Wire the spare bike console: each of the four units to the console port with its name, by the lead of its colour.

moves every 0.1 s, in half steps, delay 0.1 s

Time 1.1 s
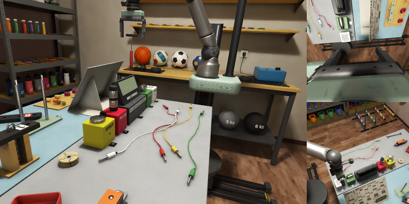C519 R473503520500600500404500530110e552436564

hold
R509502492498506504500
R522506477497516508500
R544510457494524511500
R562518440492528512500
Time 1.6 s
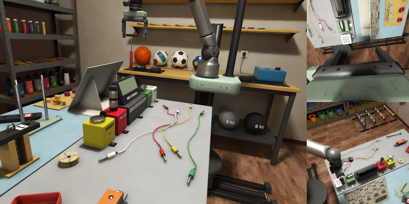C519 R478505515494600498408496540110e558433563

R572520434492528515500
R575520431492528515500
R575520431492528512500
R574520432492528512500
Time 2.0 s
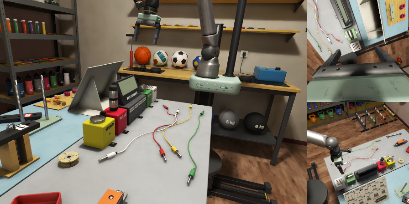C519 R495509499482598495420489559110e571429561

R574518432492528512500
R575518434492528512500
R574520432494528514500
R574520432492530515500
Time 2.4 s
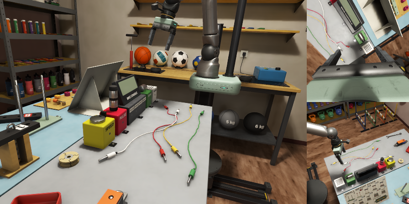C519 R511514485471596494436485575110e577427558

R574520432491530514500
R575518434492528512500
R574518432492528512500
R574520432491528514500
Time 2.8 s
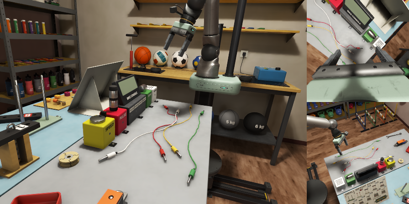C519 R528518469460592496456484588110e580429550

R575520434492528515500e498518445
R575520434494530514500
R574518432492530512500
R575518434491528514500
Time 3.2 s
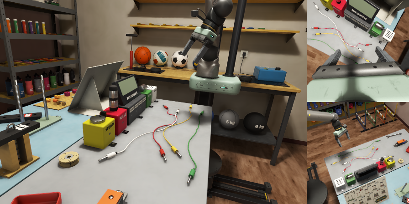C519 R545522454450587502478485596110e580434536

R575518437491528514500
R574520435491528514500
R575520434494528514500
R576520435494528514500
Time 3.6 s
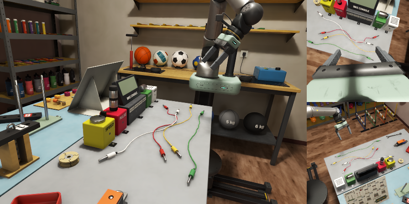C519 R563527438441580510504491599110e586443518

R576520435491528514500e539566418
R576518435491526514500e543574420
R562516446494526514500
R543512464495524513500
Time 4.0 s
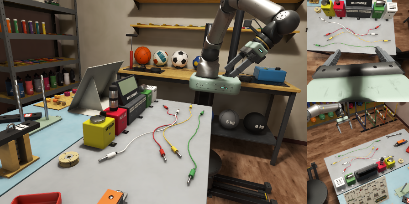C519 R577530426436575517523497597110e596459501

R522506483494516508500
hold
R500498500
hold
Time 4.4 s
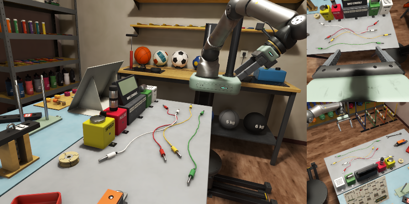C519 R580531424435573520530500596110e599463497

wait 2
B500498500
B500489500
B500474500
B500461501
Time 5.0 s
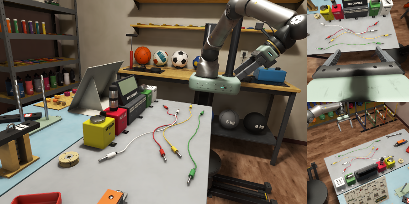C519 R578531425435573520529500596110e594463499

B500454501
B499456500
B499466500
B500481500
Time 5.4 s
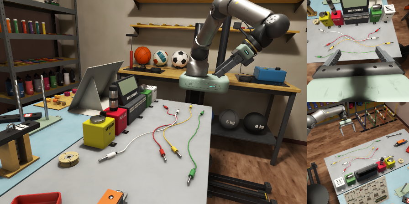C519 R559531431435574520529500596110e576463505

R503502497501500501500
hold
hold
hold
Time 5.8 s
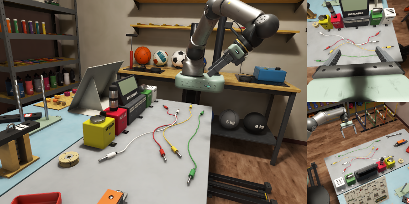C519 R557531432435573520529500596110e575464505

hold
R499502501500502500460
R494512511499512499460
R488522522494524497460
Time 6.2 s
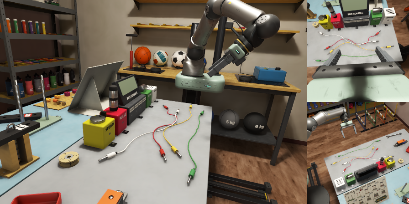C519 R557531432435573521531500595095e575464505

R485532530493530495460
R483536535493534495460
R482538533493536498487
R480538535493536498500
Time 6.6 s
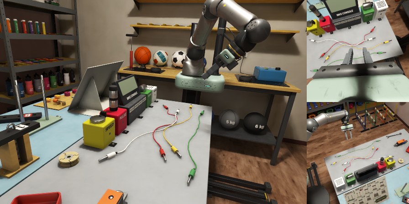C519 R553539439444576532553504585028e571464504

R483538535493534495500
R481538536492534494500
R482538533493536495500
R482536533493536495500
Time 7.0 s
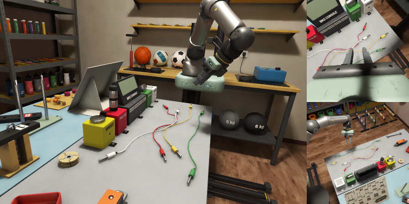C519 R549547447456580541574506567028e566464505

R484538533493536495500e467498506
R484536533492536497500
R483538532492534497500
R483538532493534495500e481496506
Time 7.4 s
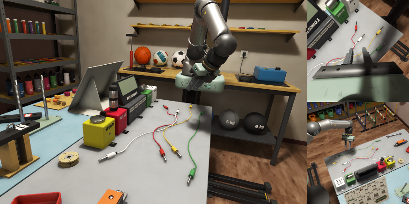C519 R545556454470583546589508544028e560463506

R483538532493536495500e496496504
R485538530493536495500e506494503
R485538530492534497500e510496502
R483540529492536497500e510498499
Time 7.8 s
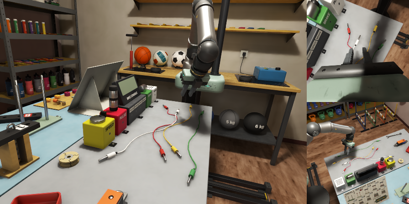C519 R541564461486587548598506518028e560462507

R485540528493536495500e509502498
R483540526493534495500e509504495
R485542525492534497500e509506495
R486540523492534497500e507508493
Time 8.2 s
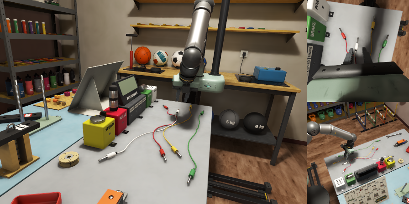C519 R538573467501590545599503490028e562463506

R489534518493532495500e507510493
R494524511494526497500e507508493
R497512506e504504496
R497504503500504500500
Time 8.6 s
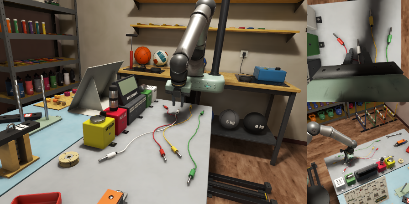C519 R536580471512591539595500469028e563465505

hold
hold
R503514500499496499500e512508492
R504528499499494499500e522522483
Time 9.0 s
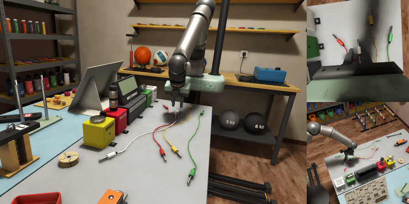C519 R535580471513591539595500469028e564466504

R504534499500494500500e526526481
R501530499499494501500e523524484
R501522499e515516489
R503514500500498500500
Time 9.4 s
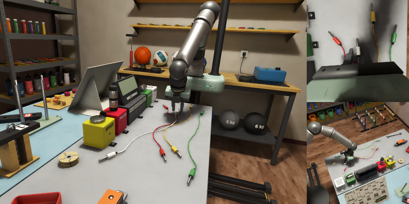C519 R536587471511592538596500473028e568471500

R500504500
hold
R500500500500500500472
hold
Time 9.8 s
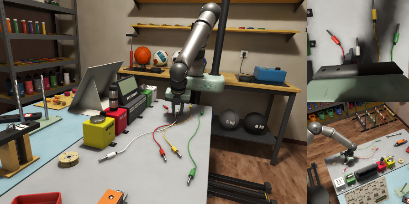C519 R536588471511592539596500474016e568471500

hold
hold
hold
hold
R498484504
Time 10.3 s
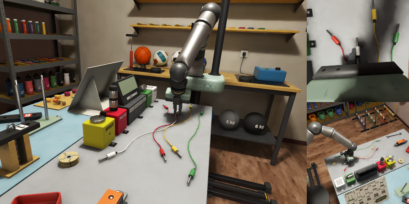C519 R536588471511592539596500474011e568471500

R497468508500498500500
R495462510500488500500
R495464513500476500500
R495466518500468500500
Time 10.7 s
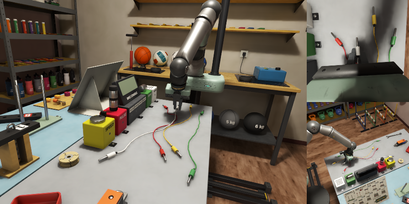C519 R536582472508592539598500480013e570465504

R493468525500464500500
R492474532501462501500
R491480535501462501500
R493486536501462499500
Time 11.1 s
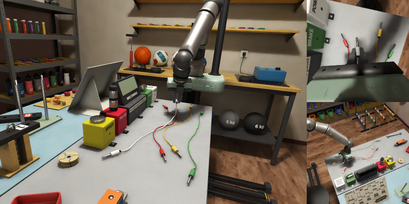C519 R534575479497592540600500508012e573458509

R493490539501460499500
R491494541500462500500
R493496539500462500500
R490498539500462500500
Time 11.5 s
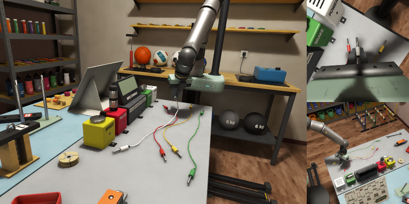C519 R532573487486592538593499536012e575451515

R490500539500462500500
R490500539500462500500
R490502539500462500500
R487504539500462500500
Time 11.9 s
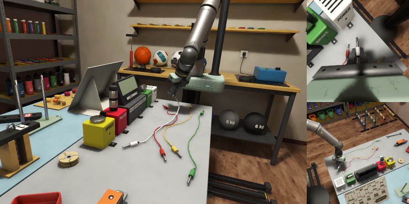C519 R530573496475592532578499562012e577446521

R484506539501462501500
R481508536500462500500
R482512533500462500500
R478518529500462500500
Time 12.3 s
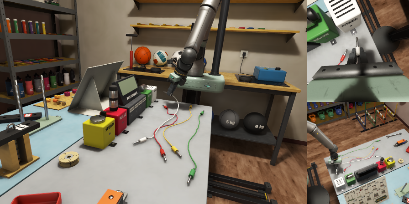C519 R526575504467592523556499583012e577443525

R476520522500464500500
R477518516500468500500
R484514509499474501500
R491508502499486501500
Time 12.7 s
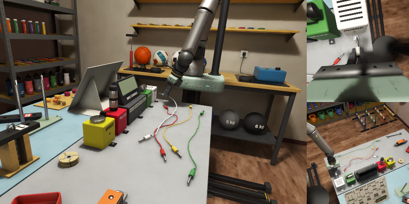C519 R521579508462592514533499594012e577445523

R497502500500496500500
hold
hold
R497500500498500491500
